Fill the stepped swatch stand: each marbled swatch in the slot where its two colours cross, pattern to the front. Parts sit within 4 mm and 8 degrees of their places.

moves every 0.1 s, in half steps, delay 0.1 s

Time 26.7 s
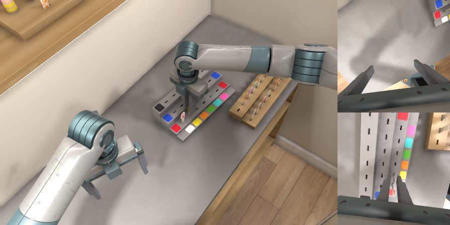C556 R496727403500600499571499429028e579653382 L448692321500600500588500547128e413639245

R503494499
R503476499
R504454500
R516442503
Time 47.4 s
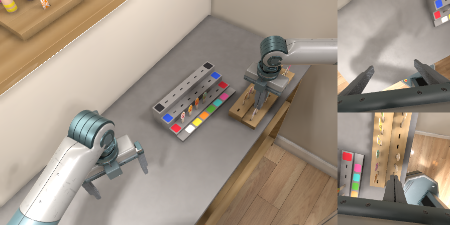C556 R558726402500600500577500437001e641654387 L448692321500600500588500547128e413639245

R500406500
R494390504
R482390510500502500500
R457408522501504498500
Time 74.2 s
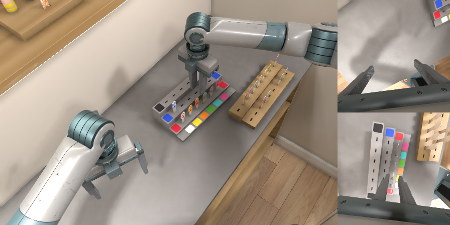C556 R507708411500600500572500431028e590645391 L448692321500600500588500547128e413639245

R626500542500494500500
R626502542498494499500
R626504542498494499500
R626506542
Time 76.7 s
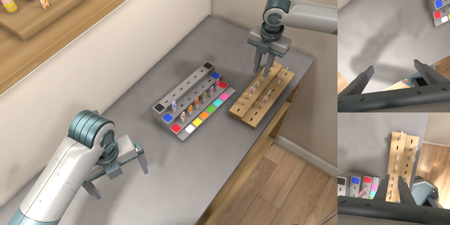C556 R563715431500600500577500436028e640644393 L448692321500600500588500547128e413639245

R502548501
R501532498
hold
R501502498
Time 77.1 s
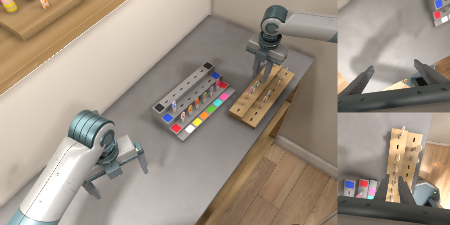C556 R563723431500600500577500436028e639647391 L448692321500600500588500547128e413639245

hold
hold
R501498498500498500472
hold
hold
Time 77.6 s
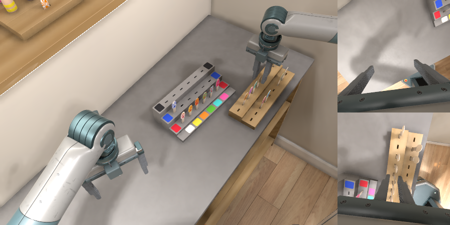C556 R563724431500600500577500436010e639648391 L448692321500600500588500547128e413639245

hold
R501486498
R501464498
R503434499e504468515
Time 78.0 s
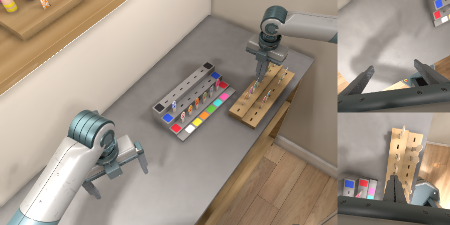C556 R563723431500600500578500437001e639647391 L448692321500600500588500547128e413639245

R503408499
R503394499
R499396497
R485414493
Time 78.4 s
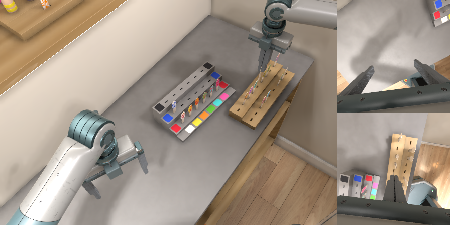C556 R563707431500600500578500437001e641641394 L448692321500600500588500547128e413639245

R462438487501502498500
R431462478501504498500
R402480469502504496500
R384492465502504496500
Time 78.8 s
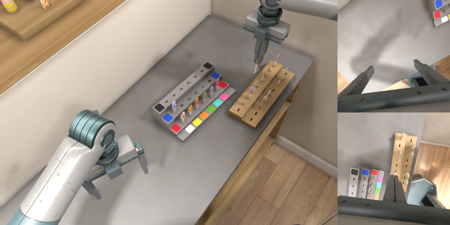C556 R556697428500600500577500436001e636637397 L448692321500600500588500547128e413639245

R377500462503504497500
R375508461503506497500
R375510461505506498500
R377514462505506498500
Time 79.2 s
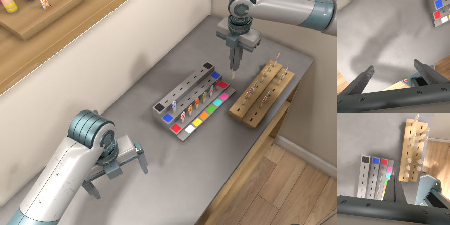C556 R534697422503600502575499433001e616639398 L448692321500600500588500547128e413639245

R377518462505506498500
R377520462503506497500
R377522462503504497500
R382524464505504498500
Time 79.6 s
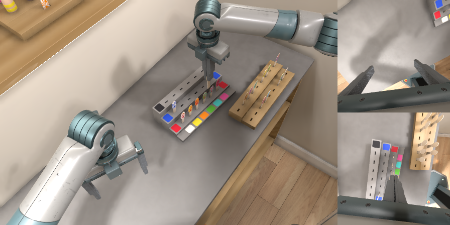C556 R511701416505600504572499431001e594640394 L448692321500600500588500547128e413639245

R390526466
R409528472504502500500
R433528478502502501500
R459520488
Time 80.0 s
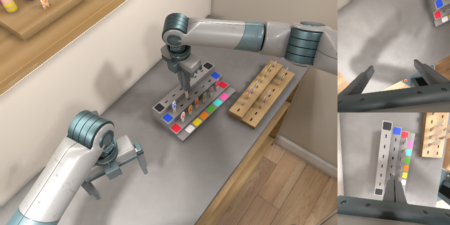C556 R492706410507600506571499430001e573639387 L448692321500600500588500547128e413639245

R481510494
hold
hold
hold
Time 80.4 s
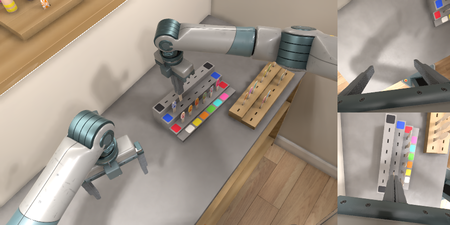C556 R488708409506600506571500429001e567639384 L448692321500600500588500547128e413639245

hold
hold
hold
R504498500
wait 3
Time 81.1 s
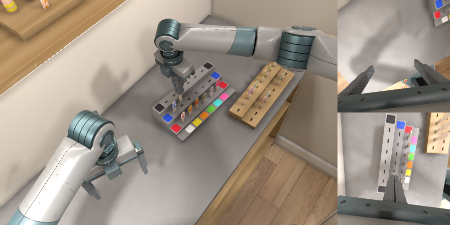C556 R488708409506600506571500429001e567640384 L448692321500600500588500547128e413639245

R505516498
R506534496
R506544496
R505540498
